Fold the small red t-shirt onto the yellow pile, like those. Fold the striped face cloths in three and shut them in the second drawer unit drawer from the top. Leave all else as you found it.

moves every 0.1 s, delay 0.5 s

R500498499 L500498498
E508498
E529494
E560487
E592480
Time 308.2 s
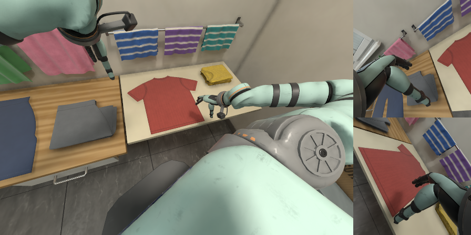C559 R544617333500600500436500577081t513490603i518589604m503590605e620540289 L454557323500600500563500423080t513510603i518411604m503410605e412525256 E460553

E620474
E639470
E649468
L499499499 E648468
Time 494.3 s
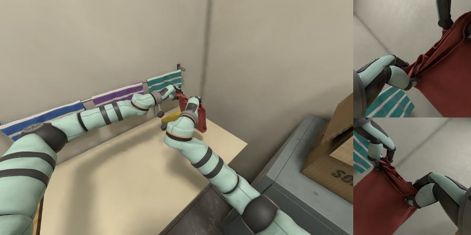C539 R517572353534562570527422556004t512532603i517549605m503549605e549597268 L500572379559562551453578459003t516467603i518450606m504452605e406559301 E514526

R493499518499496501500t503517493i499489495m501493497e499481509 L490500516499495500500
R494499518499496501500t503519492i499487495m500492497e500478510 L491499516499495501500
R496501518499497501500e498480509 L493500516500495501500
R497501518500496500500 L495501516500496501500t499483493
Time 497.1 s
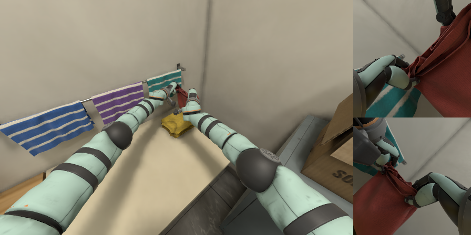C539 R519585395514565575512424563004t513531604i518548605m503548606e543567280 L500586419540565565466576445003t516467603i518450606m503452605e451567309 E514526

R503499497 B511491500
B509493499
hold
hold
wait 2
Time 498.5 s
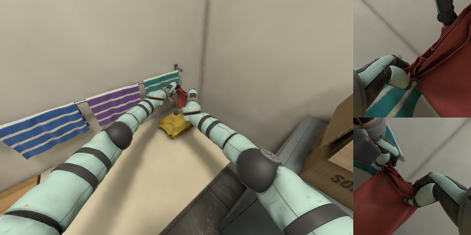C539 R519585394514565575512424563004t513532604i518548605m503548606e543568279 L500586419540565565466576445003t516467603i518450606m503452605e451567309 E514526

R500505495 L499504493
R498509493 L497507492
R498511492501499500500e499503499 L495510491
R497512492e500502499 L494511490
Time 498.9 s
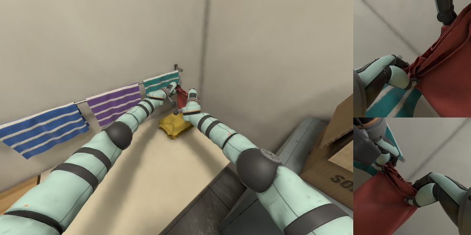C539 R519585395514564575512424563004t513532604i518548605m503548606e543568280 L500586419540564565466576445003t516467603i518450606m503452605e451567309 E514526

R497511492500499500500t501511497m501495498e498503499 L494511490
R495512491t501510497e498505499 L493511491
R495511491499498500500e498505498 L493510491
R494510491e498506498 L493510490
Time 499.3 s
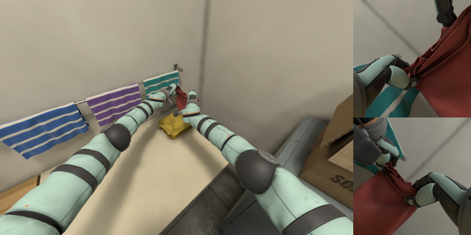C539 R518589394514564575512423563004t512532604i518548605m503548606e543569279 L499589418540565565467576445003t516467603i518450606m503452605e447571309 E514526

R493509490500499500500e497505498 L493509490
R493510490500499500500e497504498 L492510490
R493510490e496502498 L492509491
R493509489500499500500e494502498 L491508491
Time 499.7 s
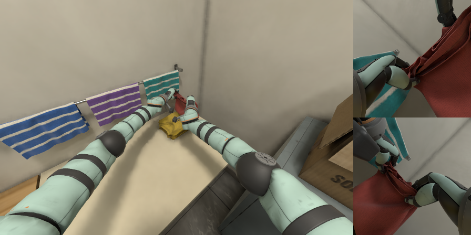C539 R515595391513564576511423563004t513532604i518548605m504548606e544571279 L496595415540565565466576445003t516467603i518450606m503452605e441577307 E514526

R493509490e493502497 L491508490
R492509490e492502497 L491508489
R491509489500499500500e493505497 L491509490
R492507489e494506497 L491508491
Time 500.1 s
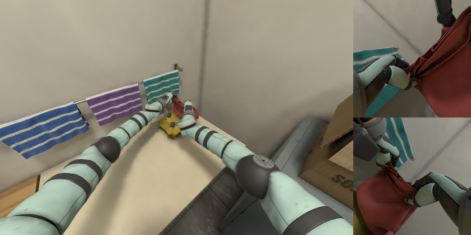C539 R512600388512564576509423564004t513532604i518548605m504548606e544573278 L492601412540565565466576445003t516467603i518450606m503452605e436582305 E514526

R493507490e493506497 L491506490
R494505491e493505497 L493504491
R495503493 L495503494
R498501495 L498500496
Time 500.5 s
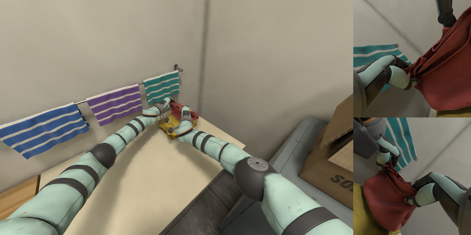C539 R508606385511564576509423564004t513532604i518548605m504548606e542574278 L488606409540565565466576445003t516467603i518450606m503452605e431587302 E514526

L500499497
hold
R501497497
R501497497
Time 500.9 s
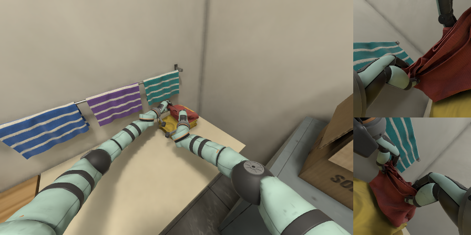C539 R504609382511564576508423564004t513532604i518548605m504548606e541577277 L484609406540564565466576445003t516467603i518450606m503452605e427590299 E514526

hold
hold
hold
L500497498
R502497496
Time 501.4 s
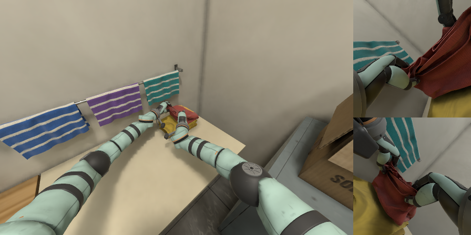C539 R504610382511564576508423564004t513532604i518548605m504548606e541577277 L484610406540565565466576445003t516467603i518450606m503452605e427590299 E514526

L500497498
hold
hold
hold
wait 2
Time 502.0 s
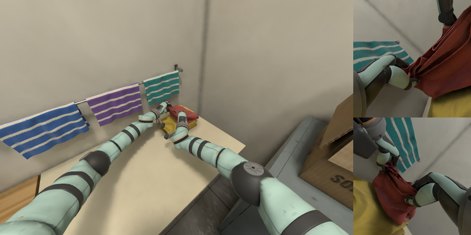C539 R504610382511564576508423564004t513532604i518548605m504548606e542577277 L484610406540565565466576445003t516467603i518450606m503452605e427590299 E514526

R500498497e497507497
R499499496e496508497 L499499497
R498501495501499500500t501511496i500492497e495503498 L497500496
R496503494t501510497i500493498e493500498 L495502495501500500500
R494504493500499501500 L493504494
R493504492 L493505493
R493505492 L493504493
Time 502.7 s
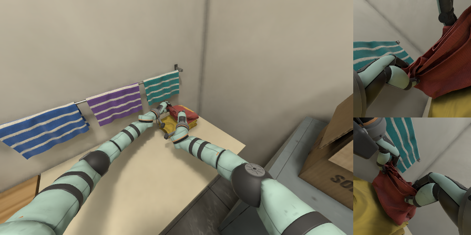C539 R503610381511564576508424564004t513532604i518548605m504548606e541579276 L484610405540565565466576445003t516467603i518450606m503452605e426590299 E514526

R494505492i499492497 L492505493
R494504492500499500500 L493504493
R493504492 L493505493
R493505491 L493505493
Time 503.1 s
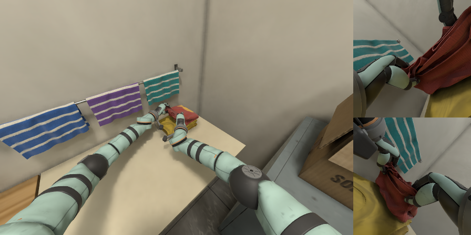C539 R500613379509564576508423564004t513532605i518548606m504548606e540579275 L481612404540564566466577445003t516467603i518450606m503452605e424593297 E514526

R493505491 L493504492
R494504491 L493504492
R493503491 L493505492500501500500
R494503491 L493504493
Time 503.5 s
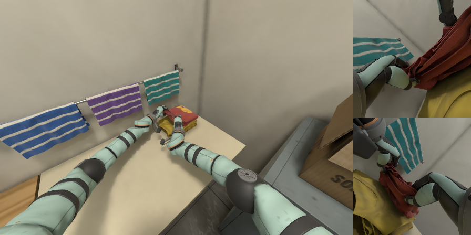C539 R497616377508564576508423564004t513532605i518548606m504548606e537581274 L477616401540564566466577445003t516467603i518450606m503452605e421596294 E514526

R494504491 L492504493
R493504491 L493503492
R495503493 L494502493500501500500
R497501494 L496501495
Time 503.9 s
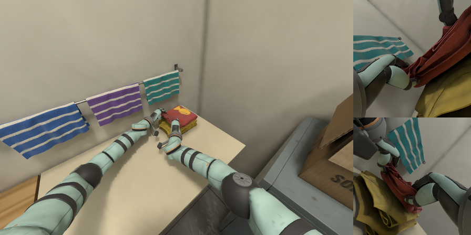C539 R493619374508564576508423564004t513532605i518548606m504548606e534583272 L474619399541564565466577446003t516467603i518450606m503452605e419598291 E514526

R499499495
hold
hold
hold
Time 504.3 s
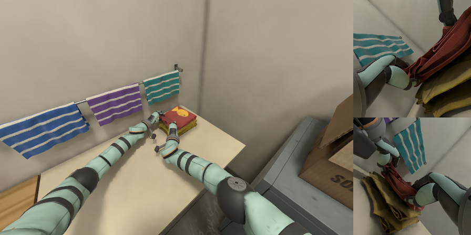C539 R490621372508564576508423564004t513532605i518548606m504548606e531584270 L471621396541564565466577446003t516467603i518450606m503452605e416600289 E514526

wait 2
Rt501509497i499494498m500495498 Lt499485494i499515494m500506497
Rt500501499i500500499m500501499 Lt498495498i499506497m500500499
Rt500492500i500507500m500508500 Lt497508501i499496499m500492500
Rt500489500i500510500m500511500 Lt497513502i499491500m500490500
Rt500488500i500510500m500510500 Lt497514501i500491500m500491500
Rt500488501i500505500m500505500 Lt498511501m500495500
Rt500488501 Lt498510500i500498500m500499500
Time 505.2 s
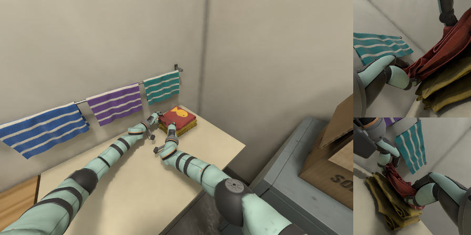C539 R490622371508564576508423564005t513531605i518549606m504548606e530584270 L470622396541564565466577446004t516467603i519450606m503451606e416600289 E514526

Rt499489501m500499500 Lt499509500
hold
Rt499490501 Lt499507501
hold
